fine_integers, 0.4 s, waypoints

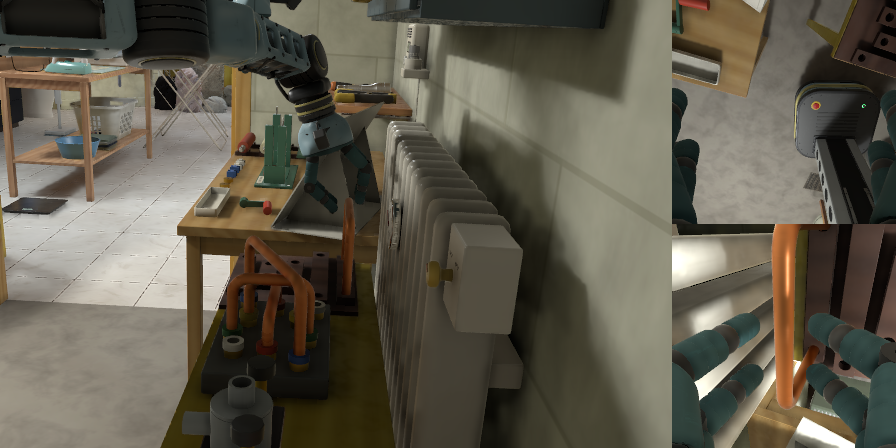R 624 20 854, 35 -11 -93, -89 26 -36, 28, tips 19 -22 131, 19 22 131, -19 23 131, -19 -22 131. L 513 289 1038, 0 0 -100, 0 -100 0, 112, tips 19 66 131, 19 -66 131, -19 -66 131, -19 66 131. Base. Camera 312 -932 1119, 29 91 -30, 96 -28 6
62444,1957,85403,-17280,23146,-4388,2783,1878,-2190,13112,1857,2214,13091,-1857,2263,13085,-1857,-2203,13084,51265,28930,103767,31403,3,-26,11170,1857,6610,13104,1857,-6608,13104,-1857,-6608,13104,-1857,6614,13101,0,0,0

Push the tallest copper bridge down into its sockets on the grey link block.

63085,1818,83826,-17221,23119,-4488,2783,1878,-2183,13115,1857,2288,13083,-1857,2342,13099,-1857,-2189,13088,51277,28889,103765,31408,3,-49,11170,1857,6610,13104,1857,-6608,13104,-1857,-6608,13104,-1857,6614,13101,0,1,1
